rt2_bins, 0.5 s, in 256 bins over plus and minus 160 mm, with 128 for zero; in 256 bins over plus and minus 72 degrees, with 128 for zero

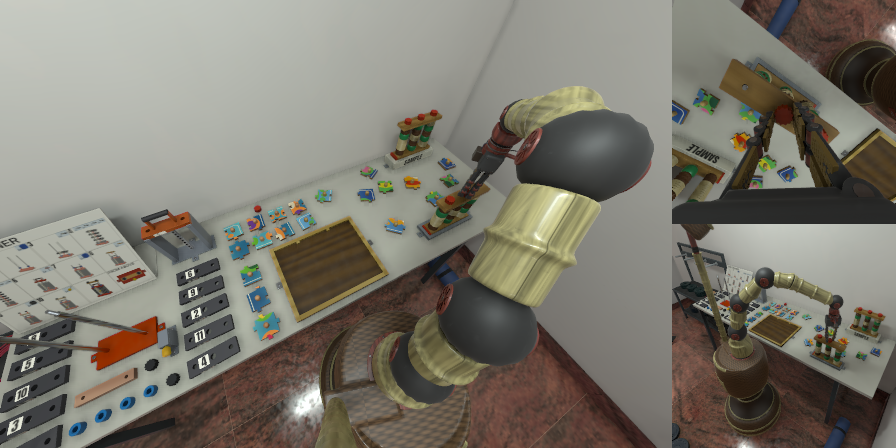R 521 -382 218, 1 0 -100, -83 56 -1, 30. Base. Head -9 56. Camera 47 176 824, 55 -9 -83, -16 -99 0

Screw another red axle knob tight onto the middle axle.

0 128 128 128 129 129 24 216 128 128 128 128 128
